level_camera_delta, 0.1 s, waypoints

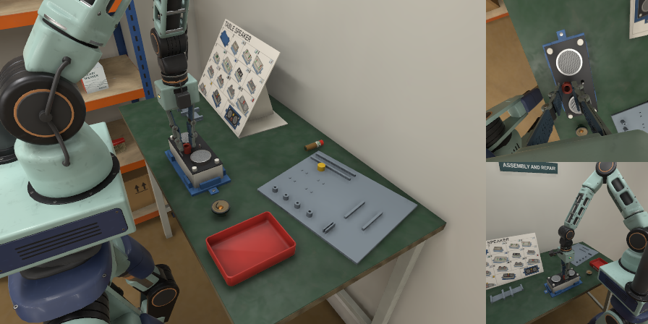R -179 533 782, 0 100 0, 88 0 48, 23. Base. Camera 635, -2 62 79, 100 3 0

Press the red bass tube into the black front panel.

R500516500501500501477 B500500500
